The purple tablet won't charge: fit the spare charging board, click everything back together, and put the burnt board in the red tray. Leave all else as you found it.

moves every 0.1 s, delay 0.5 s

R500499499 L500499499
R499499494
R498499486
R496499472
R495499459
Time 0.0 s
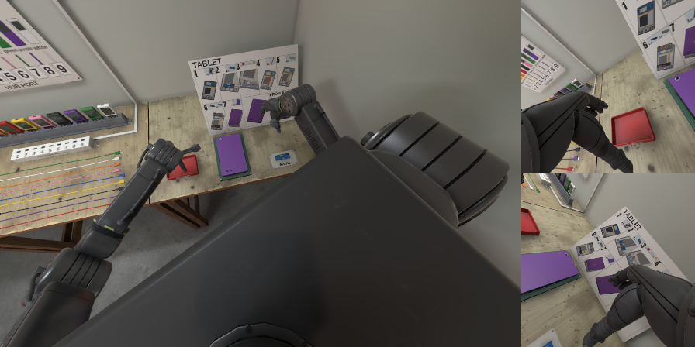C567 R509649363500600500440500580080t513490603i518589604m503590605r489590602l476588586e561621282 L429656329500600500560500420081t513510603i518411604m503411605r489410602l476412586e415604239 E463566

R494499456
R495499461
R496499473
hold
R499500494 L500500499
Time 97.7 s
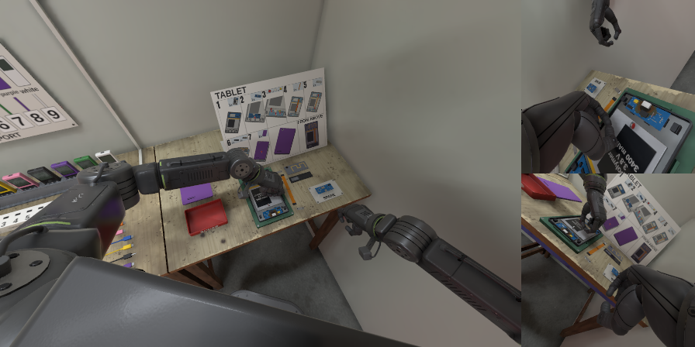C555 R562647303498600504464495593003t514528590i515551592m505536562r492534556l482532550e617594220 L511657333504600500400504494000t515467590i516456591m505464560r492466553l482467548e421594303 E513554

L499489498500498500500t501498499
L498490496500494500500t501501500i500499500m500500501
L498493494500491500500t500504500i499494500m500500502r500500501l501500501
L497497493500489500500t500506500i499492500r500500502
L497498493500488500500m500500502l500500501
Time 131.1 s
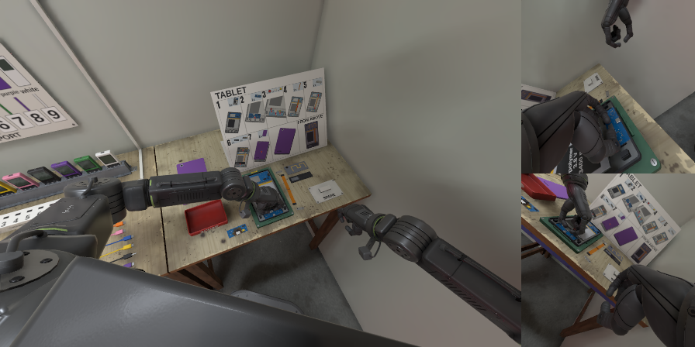C555 R562647303498600504464495593003t514528590i515551592m505536562r492534556l482532550e617594220 L509659320512598484407506465006t515474590i516449592m506463553r491464547l482465543e414598296 E513554

L471487481505499503500t499498501i499500500m499501510r501502509l501502507
L459491472507498504500t500498500i500502499r501502508
L451495467509498504500i499500500
L447499465509498504500t500499500
L449502466509499504500l500500501
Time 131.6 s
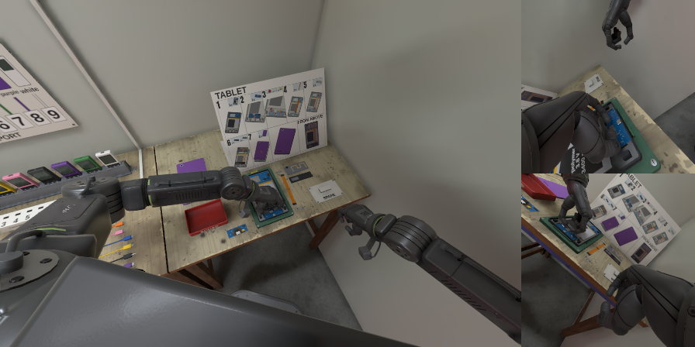C555 R562647303498600504464495593003t514528590i515551592m505536562r492534556l482532550e617594220 L508657319512598485407506465006t515474590i516449592m506463553r491464547l482465543e413597296 E513554

L461508473507499504500
L474513482
L486511490
hold
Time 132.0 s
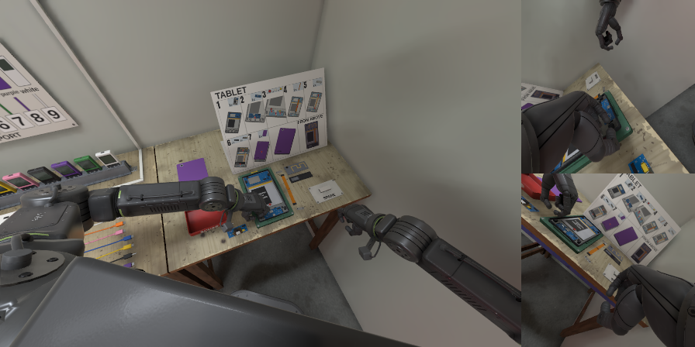C555 R562647303498600504464495593003t514528590i515551592m505536562r492534556l482532550e617594220 L493654310508600495407505463004t515472590i515449592m505464562r492466555l483467550e398592286 E513554

L498502498
hold
L500500499
hold
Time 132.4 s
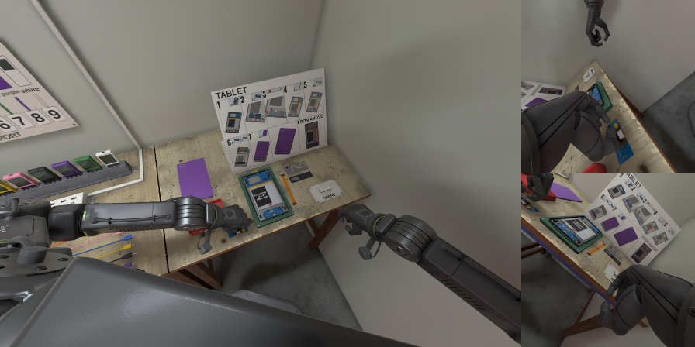C555 R562647303498600504464495593003t514528590i515551592m505536562r492534556l482532550e617594221 L482658303505600501408505462004t515472590i515448592m505464562r492466555l482467550e390589279 E513554

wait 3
L500505499
L500510499501500500500
L500512499
L500511499
L500507499
L500504499
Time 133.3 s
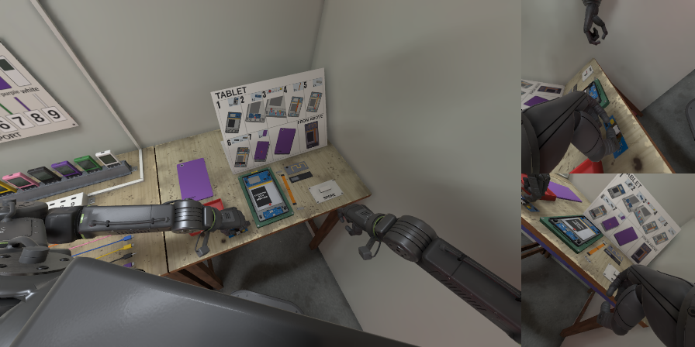C555 R562647303498600504464495593003t514528590i515551592m505536562r492534556l482532550e617594221 L482658303504600501408505462004t515472590i515448592m505464562r492466555l482467550e390589278 E513554

hold
hold
Lt500498500i500502500
Lt500495500i501505500
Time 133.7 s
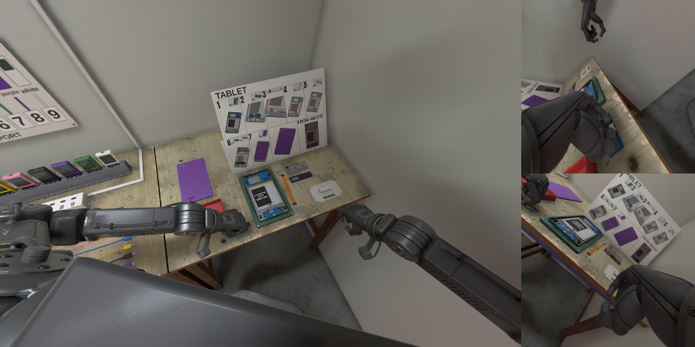C555 R562647303498600504464495593003t514528590i515551592m505536562r492534556l482532550e617594221 L482662303504600502408505462004t515472590i515448592m505464562r492466555l482467550e391591278 E513554

hold
Lt500501500i500501500
Lt500498498i500503498m500500499r499500499l500500499
Lm501500497r499500498l500500498
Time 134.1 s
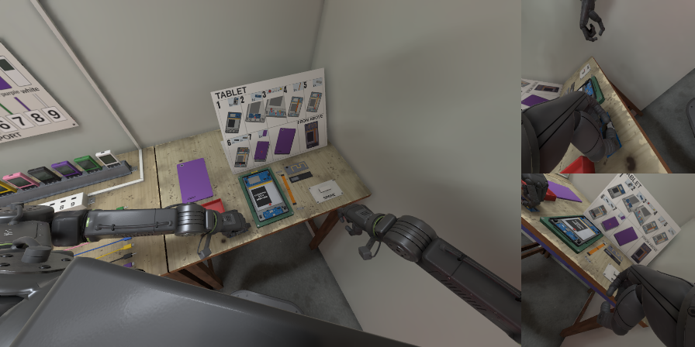C555 R562647303498600504464495593003t514528590i515551592m505536562r492534556l482532550e617594221 L482663303504600502408505462003t515472590i515449591m505464562r492466555l482467550e391591278 E513554

Lt500496498
Lm500500497r500500498l500500498
hold
Lm500500498r500500498l501500498
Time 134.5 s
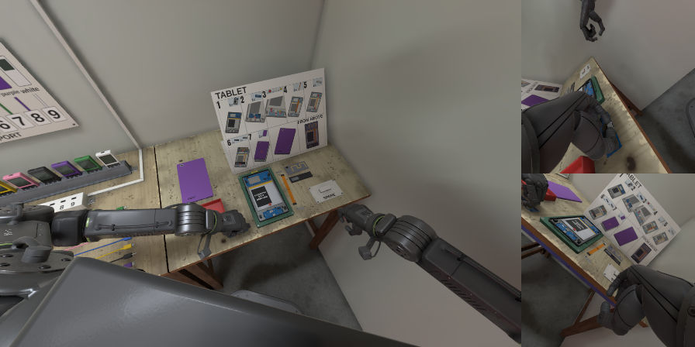C555 R562647303498600504464495593003t514528590i515551592m505536562r492534556l482532550e617594221 L482663303504600502408505462002t515471591i515450592m505464562r492466555l482467550e391591278 E513554

hold
L500497499
L500494499
L500494500t501497499m500499499r500499499l500499499
L499496500
hold
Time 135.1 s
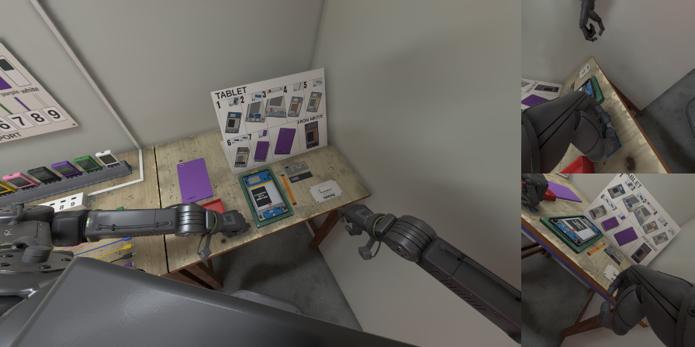C555 R562647303498600504464495593003t514528590i515551592m505536562r492534556l482532550e617594221 L482663303504600502408505462002t514471590i515450592m505464558r491466552l482467547e391591278 E513554

hold
L500499499
hold
hold
